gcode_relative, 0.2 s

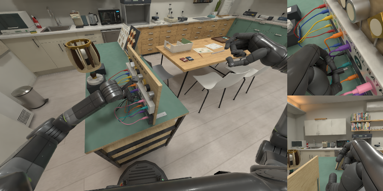R 387 -333 451, 38 79 -48, 79 -1 62, 15, tips 17 26 107, 17 68 108, 6 44 74, -10 40 66, -22 39 60. L 460 22 161, 4 -42 -91, -96 -27 8, 1, tips 17 -35 106, 18 -56 108, 7 -46 62, -11 -43 56, -22 -42 51. Base. Head -6 47. Camera 71 -10 605, 68 -7 -73, -10 -100 0

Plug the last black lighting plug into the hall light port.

T1 G91 G1 X-0.2 Y0.4 Z0.1 A0.0 B0.0 C0.0 S15.3
T2 G91 G1 X3.3 Y-5.3 Z2.1 A1.3 B0.6 C0.7 S0.0
